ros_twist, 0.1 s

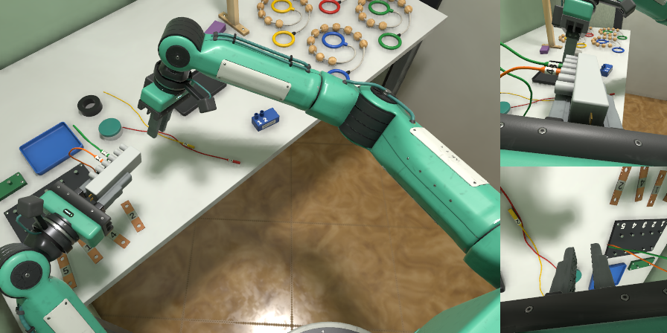R 727 28 154, 7 43 -90, -44 83 36, 18. L 634 142 204, 41 -90 -13, -91 -38 -17, 25. Camera 228 124 781, 42 -28 -86, -57 -82 -1

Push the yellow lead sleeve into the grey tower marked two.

right_twist: {linear: {x: 0.076, y: -0.109, z: -0.199}, angular: {x: -0.96, y: 0.10, z: 0.17}}
right_gripper: {position: 0.018}
left_twist: {linear: {x: 0.000, y: 0.000, z: 0.000}, angular: {x: 0.00, y: 0.00, z: 0.00}}
left_gripper: {position: 0.001}
